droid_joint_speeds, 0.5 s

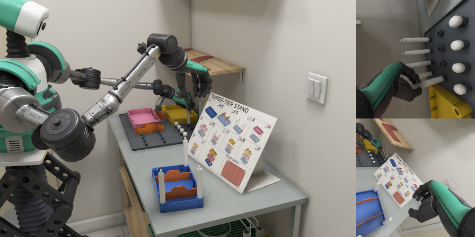R joints 75 50 -44 97 81 -76 -1, 553 -176 398, 12 11 -99, 75 64 16, 29, tips 15 25 124, 21 69 125, 4 69 125, -12 70 122, -28 72 109. L joints 50 54 -52 57 42 -24 -30, 654 552 117, 37 66 -66, -87 50 1, 12, tips 15 -31 125, 23 -57 125, 7 -59 126, -10 -41 60, -22 -40 55. Torso joints 324. Base. Camera 380 -1168 694, 12 93 -34, 99 -14 -4

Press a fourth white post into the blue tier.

[0.00, 0.00, 0.00, 0.00, 0.00, 0.00, 0.00, 0.69, 0.000, 0.000, 0.000, 0.000, 0.000, 0.000, 0.000, 0.000, 0.000, 0.000, 0.000, 0.000, 0.000, 0.000, 0.000, -0.02, 0.13, 0.05, 0.27, -0.02, -0.16, 0.10, 1.00, 0.000, 0.000, 0.000, 0.000, 0.000, 0.000, 0.000, 0.002, -0.002, 0.000, -0.002, -0.002, 0.000, -0.001, -0.002, 0.000, 0.000, 0.000, 0.000]
